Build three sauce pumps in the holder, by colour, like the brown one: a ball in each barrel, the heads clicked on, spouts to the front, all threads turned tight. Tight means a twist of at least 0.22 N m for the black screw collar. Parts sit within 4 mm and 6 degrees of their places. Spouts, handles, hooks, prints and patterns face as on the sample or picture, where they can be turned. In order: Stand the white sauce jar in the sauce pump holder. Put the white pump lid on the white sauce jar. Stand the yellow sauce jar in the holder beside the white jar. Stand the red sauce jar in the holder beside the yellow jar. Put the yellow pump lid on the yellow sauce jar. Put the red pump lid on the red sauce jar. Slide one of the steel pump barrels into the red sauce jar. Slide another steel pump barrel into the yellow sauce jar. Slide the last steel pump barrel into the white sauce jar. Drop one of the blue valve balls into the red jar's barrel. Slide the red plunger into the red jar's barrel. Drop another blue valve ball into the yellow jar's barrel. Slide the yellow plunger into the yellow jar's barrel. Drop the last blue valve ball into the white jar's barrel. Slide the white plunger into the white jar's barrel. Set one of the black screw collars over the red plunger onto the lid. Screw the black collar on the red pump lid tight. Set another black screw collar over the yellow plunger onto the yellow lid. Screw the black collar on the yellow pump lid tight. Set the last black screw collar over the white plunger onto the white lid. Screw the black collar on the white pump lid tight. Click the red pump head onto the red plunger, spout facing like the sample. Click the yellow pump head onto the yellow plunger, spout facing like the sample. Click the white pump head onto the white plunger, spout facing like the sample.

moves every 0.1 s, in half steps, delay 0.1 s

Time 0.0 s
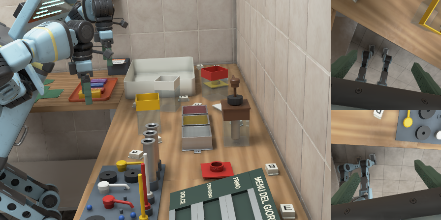C519 R431614613499600500525500403110e379571557 L438605709501600500525500403110e404566776

hold
E509500
E531501
E562501
E595502
E622502
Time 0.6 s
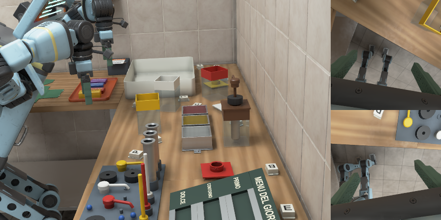C519 R431614613500600500525500403110e379571557 L438605709501600500525500403110e404566776

E638503
E641503
E630502
E609502
E578501
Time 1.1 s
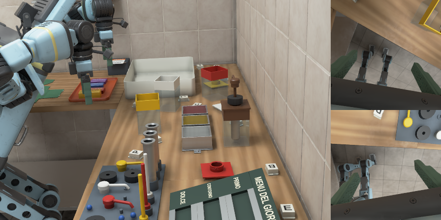C519 R431614613499600500525500403110e379571557 L438605709501600500525500403110e404566776

hold
hold
hold
hold
hold
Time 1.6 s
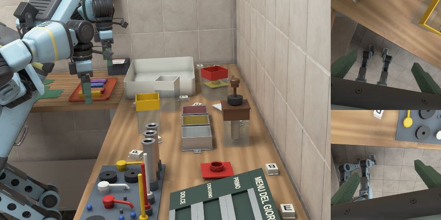C519 R431614613499600500525500403110e379571557 L438605709501600500525500403110e404566776

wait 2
R500498500 L500498500
R500488500e514512491 L499486499e511512500
R499472499e524512486 L499470499e520516496
R500458500e521496489 L500458500e518506495
R499448501e514478497 L500448500501500499500e512494490
R499452501e507470498 L499452499e507488490
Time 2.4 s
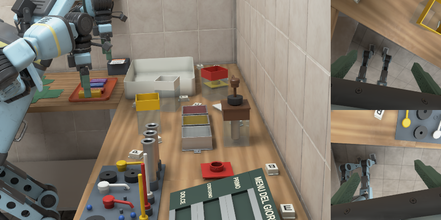C519 R431604613500600500525500403110e384570555 L438596709501600501525500403110e408567774

R500464500501500499500e503470497 L499464499e505484494
R500462500e500466497 L500462500e504480496
R500456500e501458499 L500456500e501476493
R500456500e501454501 L500456500e503476491
R500458500e500454500 L500458500e503478491
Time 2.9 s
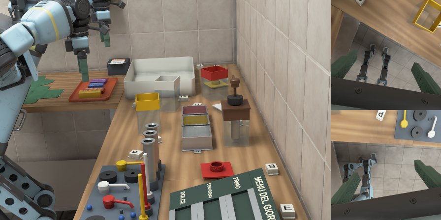C519 R431593613500600501525501403110e384559555 L438584709502600501525500403110e409561772

R500464500e500454500 L501464499e501482493
R503476500499500501500e503462500 L503478500e500488494
Re506482500 L503496500499500501500
hold
R500500500
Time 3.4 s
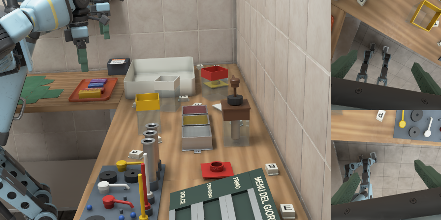C519 R431588613500600500525500403110e384552555 L438579709501600500525500403110e409559771

hold
hold
hold
B505497497
R500500500 B514491491
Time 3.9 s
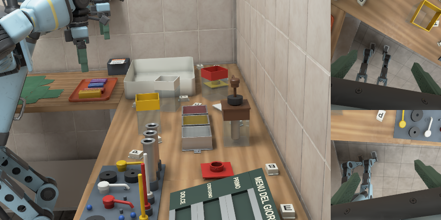C519 R431587612500600500524500403110e385552554 L439579708501600500525500403110e410558770

B524484483
B534478477
B542473472
B547469468
B550466465
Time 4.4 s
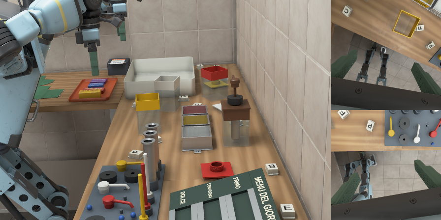C519 R446587595500600500515500401110e394552542 L462579690501600500516500401110e439558755

B552465464
L501500498 B551465464
B548467466
B544471469
B537476474
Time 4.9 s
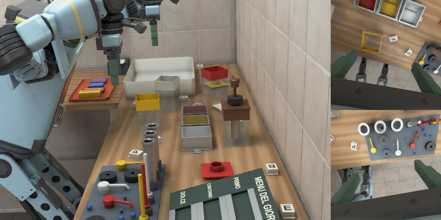C519 R464588568500600500502500400110e405552523 L493579660501600500503500400110e478558728

B529481480
B519487487
B509494494
hold
hold
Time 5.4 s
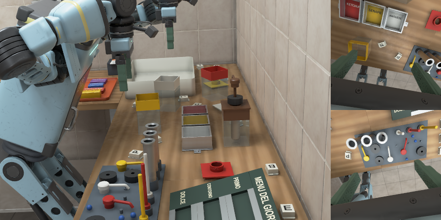C519 R469588559500600500497500400110e408552516 L502579650501600500498500400110e490558718

hold
hold
hold
hold
hold
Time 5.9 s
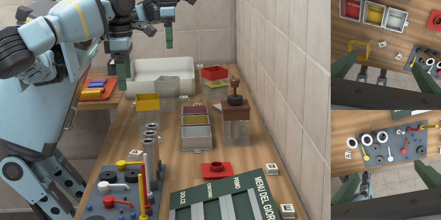C519 R469588559500600500498500400110e408552516 L502579650501600500498500400110e490558718

E496501
E477503
E445507
E412512
E388515
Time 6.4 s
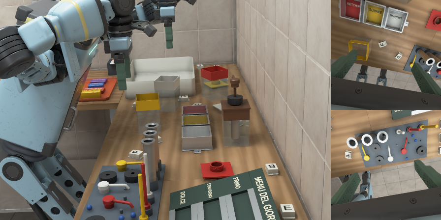C519 R469588559500600500498500400110e408552516 L502579650501600500498500400110e490558718

E380516
E389515
E415511
E450506
hold
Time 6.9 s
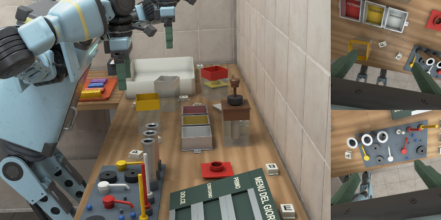C519 R469588559500600500498500400110e408552516 L502579650501600500498500400110e490558718

hold
hold
hold
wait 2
L498508515e499496519
L498518536500502500500e497492549
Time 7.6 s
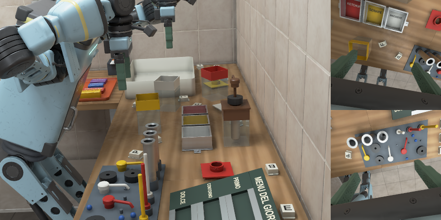C519 R469588559500600500498500400110e408552516 L501580651501600500498500400110e490558720

L496528559500506500500e491484577
L495536578500508500500e482476597
L493544591501508502500e475484609
L492544596501508502500e474506607
L492544596500508500500e474522599
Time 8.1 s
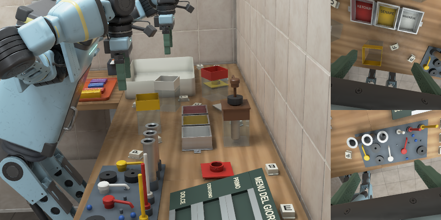C519 R469587559500600500498500400110e408552516 L500590673501600500491500400110e485555745

L494548597500508500500
L494548597501508502500
L494548595501508502500
L492546596500508500500
L492544596500508500500
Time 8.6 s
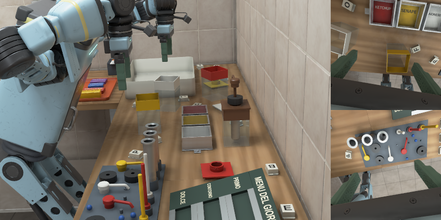C519 R469588559500600500498500400110e408552516 L498603699501600500484500401110e475566771

L492546598501508502500e437534578
L494548597500508500500e431530572
L494548595500508500500e425526567
L494546595502508499500e425526559
L495544591502508499500
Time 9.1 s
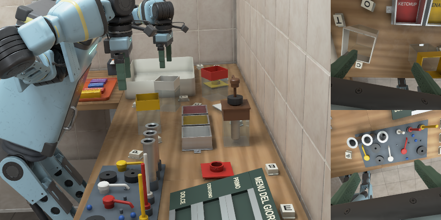C519 R469587559500600500498500400110e408552516 L496616726501600500476500403110e455575790

L495542585500508500500
L496530566500506500500
L496520545
L500510521
hold
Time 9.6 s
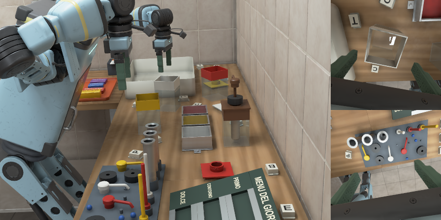C519 R469587559500600500498500400110e408552516 L495624742500600500472500404110e442579797

L500500500
hold
L500502500
L502514499
L504528499500502500500
L506544500
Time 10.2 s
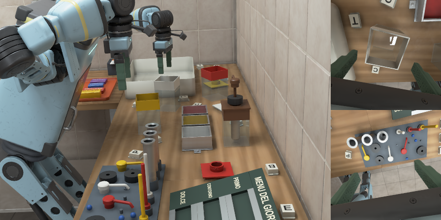C519 R469588559500600500498500400110e408552516 L495627742500600500471500404110e443580797

L504556501
L502554499
L502544499
L500532500
L500520500
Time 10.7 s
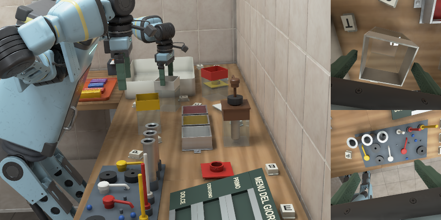C519 R469588559500600500498500400110e408552516 L496640742500600500471500404110e443584797

L500508500
hold
hold
L500500500500500500477
hold
hold
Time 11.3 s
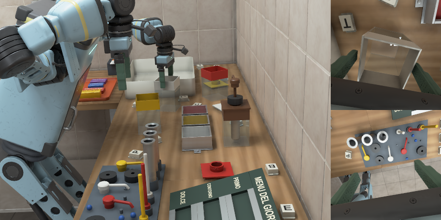C519 R469588559500600500498500400110e408552516 L496641742500600500471500404096e443584797

hold
hold
L500500500500500500496
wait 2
L500482500
L500464500
L503442495500498500500
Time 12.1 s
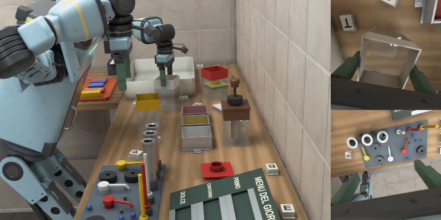C519 R469588559500600500498500400110e408552516 L496637742500600500471500404090e443583797

L508430483e519474493
L520438459500496500500
L531456435500494500500
L539472416500494500500
L542484407500492500500
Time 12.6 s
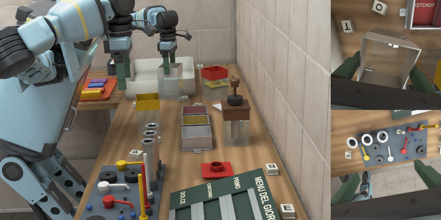C519 R469587559500600500498500400110e408552516 L502623728500600500475500403090e457578789

L541490403500492500500
L541490403500494500500e575486429
L539488402500494500500
L532488401499492498500
L525490399499492498500
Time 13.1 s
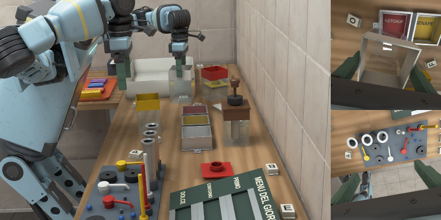C519 R469588559500600500498500400110e408552516 L513620701500600500483500402090e478575768

L521490398500494500500
L516490396500494500500e546486406
L510490395500494500500e536484413
L504488395499494498500e532486406
L499488394499492498500e525490406
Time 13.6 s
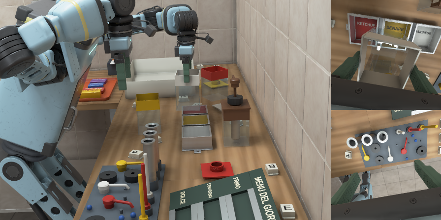C519 R469588559500600500498500400110e408552516 L517618672500600501489501401090e489572743

L497486395499492498500e518486403
L495490395500494500500e512490403
L497494401498494501500e505494409
L495500410498494501500e501498415
L498514440499496498500
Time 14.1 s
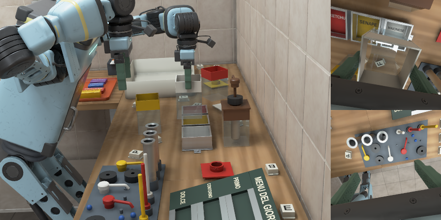C519 R469587559500600500498500400110e408552516 L516616645499600500495500400090e492570717

L499526473499496498500
L500518494
hold
hold
hold
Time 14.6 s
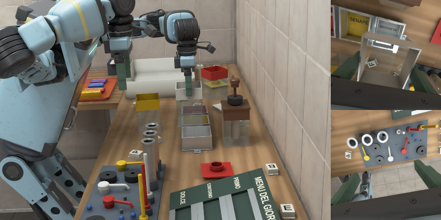C519 R469587559500600500498500400110e408552516 L516620641500600500497500400090e492572714

L512510499
L524522497
L526530497
L520532498
L510530499
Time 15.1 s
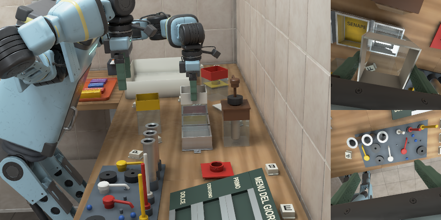C519 R469588559500600500498500400110e408552516 L521626640500600500497500400090e492576712

L502524499
L500530500
L500540500499502502500
L500538500
L500534500500500500500e500512500
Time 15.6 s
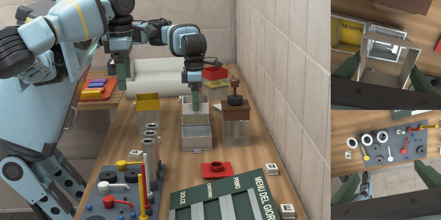C519 R469588559500600500498500400110e408552516 L521635640499600499496499400090e493581712

L500526500
L498520501
hold
L500502500
hold
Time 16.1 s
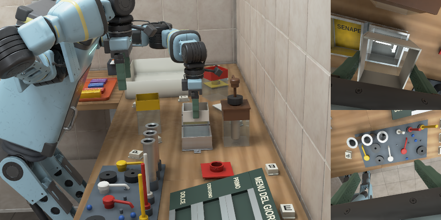C519 R469587559500600500498500400110e408552516 L521640640500600500497500400090e493583712

hold
L498500501500500500512
hold
L500500500
hold
L500498500
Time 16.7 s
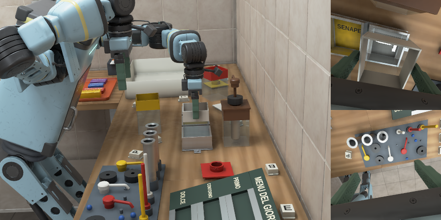C519 R469588559500600500498500400110e408552516 L521640640500600500497500400102e493583712

L500482500
L501462502
L502438514500498500500
L502428530500494500470
L505454563500492500500e501472562
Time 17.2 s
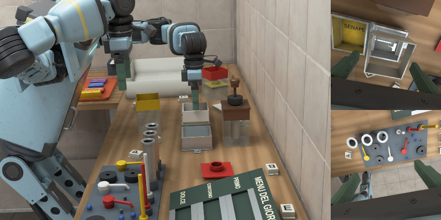C519 R469588559500600500498500400110e408552516 L521627644500600500499500400101e493577715

L506492594500494500500e499490592
L508514608500494500500e495506599
L508520608501492502500e488512597
L513524604501492502500e483512588
L521526604500492500500
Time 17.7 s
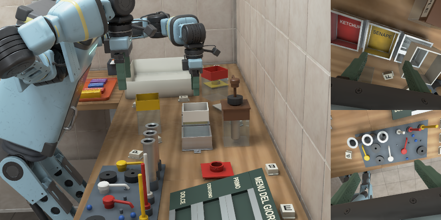C519 R469588559500600500498500400110e408552516 L524630671500600499506499400072e490578741

L531524603502492499500
L539524599502492499500
L546524597500492500500
L551524594500492500500
L556522588500492500500e489504526
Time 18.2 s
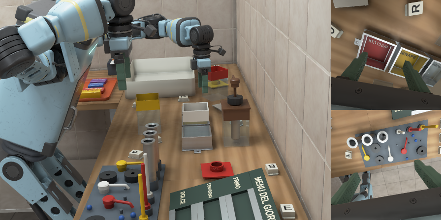C519 R469588559500600500498500400110e408552516 L535636699500600499513499401072e484582757

L561524589502492499500
L564522586502494499500
L567522583500494500500
L566522579499492498500
L562520572501492498500
